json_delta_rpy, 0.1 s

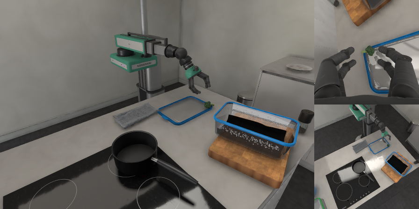R -47 771 1030, -18 61 -77, 91 -19 -36, 57, tips 18 -36 147, 18 36 147, -18 36 147, -18 -36 147. Camera 752 1405 1495, -51 -70 -50, -80 60 -3

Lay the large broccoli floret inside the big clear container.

{"arm": {"position": {"x": -1.3, "y": 0.3, "z": -0.5}}}
